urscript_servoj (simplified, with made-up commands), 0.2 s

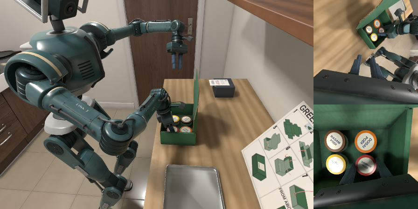R joints 65 19 -90 96 50 -78 66, 456 -10 807, 27 6 -96, 25 -97 1, 57. L joints 85 67 -80 99 113 -80 -17, 456 267 1013, 2 -48 -88, -74 -59 31, 26. Torso joints 397. Base. Camera 522 -664 1417, -17 80 -57, 98 16 -6
right: servoj([1.1283, 0.3306, -1.5690, 1.6764, 0.8761, -1.3639, 1.1535])
right: rq_move(124)
left: servoj([1.4849, 1.1754, -1.3896, 1.7324, 1.9732, -1.3920, -0.2957])
left: rq_move(194)
set_torso([0.397])
set_base([0.000, 0.000, 0.0000])

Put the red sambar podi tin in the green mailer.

right: servoj([1.1270, 0.3306, -1.5693, 1.6772, 0.8766, -1.3644, 1.1542])
right: rq_move(137)
set_base([0.000, 0.000, 0.0002])
